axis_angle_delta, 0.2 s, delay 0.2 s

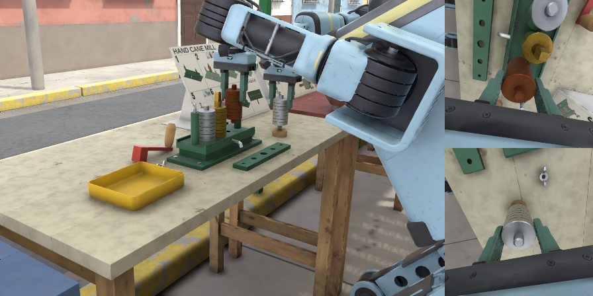R 476 -250 905, 0 0 -100, 100 -6 0, 49. L 528 -43 958, 0 0 -100, 100 -6 0, 49. Base. Camera -100 1039 1201, 50 -81 -30, -85 -53 1

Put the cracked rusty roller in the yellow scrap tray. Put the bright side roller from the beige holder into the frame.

right position: 0.0 4.1 4.1; rotation: 0.46 -0.87 -0.19 0.1; gripper: 3.0
left position: -5.8 3.8 0.5; rotation: -0.99 0.12 0.03 3.9; gripper: 3.0
base: 0.0 0.0 0.0
